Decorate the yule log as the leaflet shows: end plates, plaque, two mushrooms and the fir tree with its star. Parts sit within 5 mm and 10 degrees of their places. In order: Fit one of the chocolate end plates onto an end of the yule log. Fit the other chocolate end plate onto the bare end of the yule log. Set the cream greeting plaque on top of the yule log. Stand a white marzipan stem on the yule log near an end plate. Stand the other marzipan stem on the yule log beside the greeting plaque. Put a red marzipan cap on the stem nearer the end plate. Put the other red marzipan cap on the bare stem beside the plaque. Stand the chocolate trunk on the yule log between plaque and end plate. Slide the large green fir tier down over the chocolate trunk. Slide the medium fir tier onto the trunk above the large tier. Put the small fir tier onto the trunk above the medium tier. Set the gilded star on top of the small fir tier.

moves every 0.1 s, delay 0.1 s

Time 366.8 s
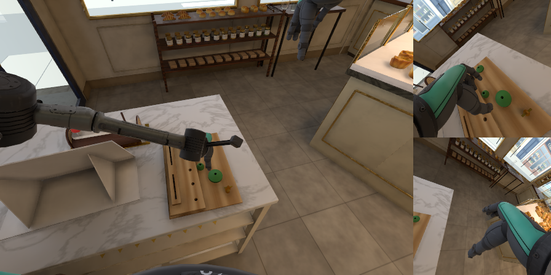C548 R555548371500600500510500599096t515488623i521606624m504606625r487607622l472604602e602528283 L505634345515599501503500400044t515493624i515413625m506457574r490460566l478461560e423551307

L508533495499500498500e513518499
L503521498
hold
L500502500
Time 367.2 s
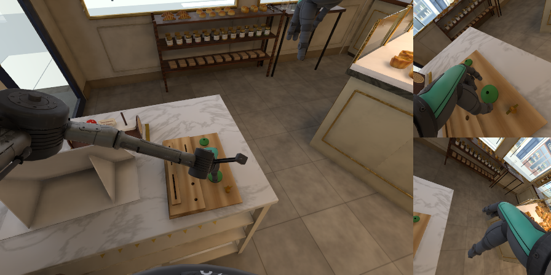C548 R554548371500600500510500599096t515488623i521606624m504606625r487607622l472604602e602529283 L508646343517599500503499400044t515493624i515413625m506457574r490460566l478461560e427556306

hold
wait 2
L499505501501500500500
L500511501
L500515500
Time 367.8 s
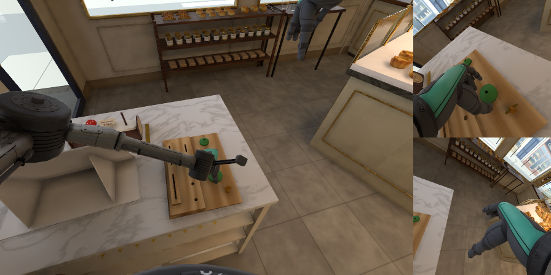C548 R555548371500600500510500599096t515488623i521606624m504606625r487607622l472604602e602529283 L508648344517599501503500400044t515493624i515413625m506457574r490460566l478461560e428558306

L500512500
L500507500
hold
L500500500
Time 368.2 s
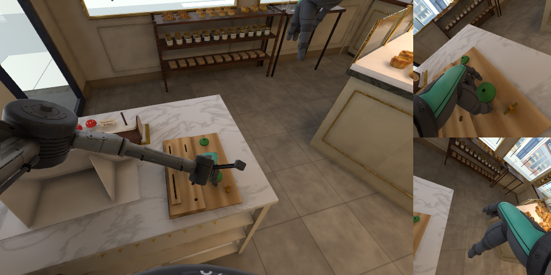C548 R555548371500600500510500599096t515488623i521606624m504606625r487607622l472604602e602528283 L508652344517599501503500400044t515493624i515413625m506457574r490460566l478461560e429560305

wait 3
L500500500t500496500i500504500
Lt500494500i500506500
hold
Lt500495500i500505500
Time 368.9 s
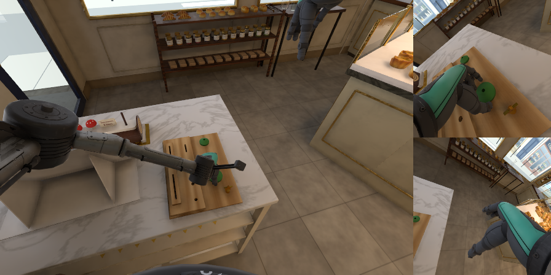C548 R555548371500600500510500599096t515488623i521606624m504606625r487607622l472604602e602528283 L508652344517599501503500400037t515489624i515418625m506457574r490460566l478461560e429560305

Li500505500
Lt500497500i500505500
Lt500497500i500505500
Lt500499500i500501500
L500498500t501496500i501504500m500500498r500500498l501499498
L500489500500501500500m500500497r500500497l501500497
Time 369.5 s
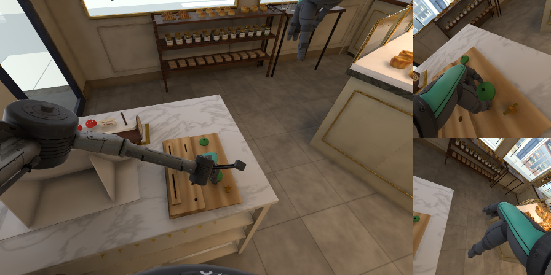C548 R555548371500600500510500599096t515488623i521606624m504606625r487607622l472604602e602528283 L508652344517599501503500400032t514486624i515422625m506457574r490460566l478461560e429560305

L498478501t501495500i501505500m500500497e492485503
L495464503500501500500t500496500i500505500m500500497r500500497l500500498e486476504
L490456505500502500500t500496500i500504500m500500497r500499498l500499498e480471502
L483454509t499499500i499501500m500500503r500500503l500500503e473471498
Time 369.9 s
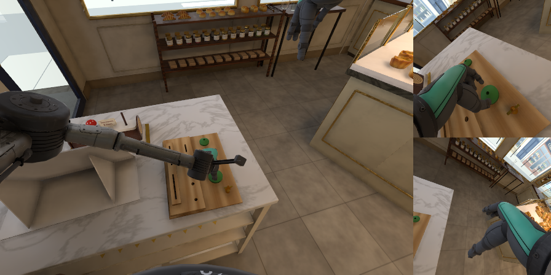C548 R555548371500600500510500599096t515488623i521606624m504606625r487607622l472604602e602529283 L507641345517599501502500400025t515482624i516427625m506457570r490460562l479461557e423552306

L485470508t500496500i500505500e480480497
Lt500496500
Lt500496500i500505500m500499502l500500501
L501500500t500496500i500505500
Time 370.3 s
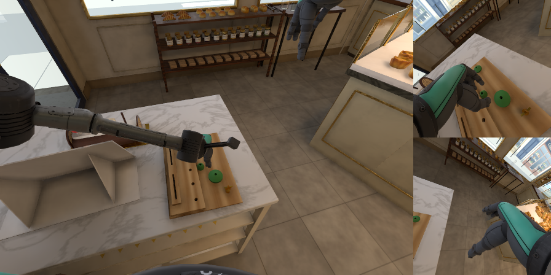C548 R555548371500600500510500599096t515488623i521606624m504606625r487607622l472604602e602529283 L503632347517599501500501400018t515478624i516432625m506457573r490460566l479461560e419547306

Lt500496500i500505500
Lt500496500i500505500
Lt500496500i500505500
Lt500496500i500505500
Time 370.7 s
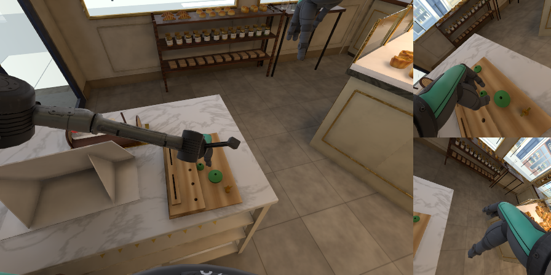C548 R555548371500600500510500599096t515488623i521606624m504606625r487607622l472604602e602529283 L503632347517599500500500400012t515473624i516437626m506456574r490460566l479461560e419547306

Lt500496500i501506500
Lt500496500i501506500
Lt500496500i501506500
Lt499495500i500506500
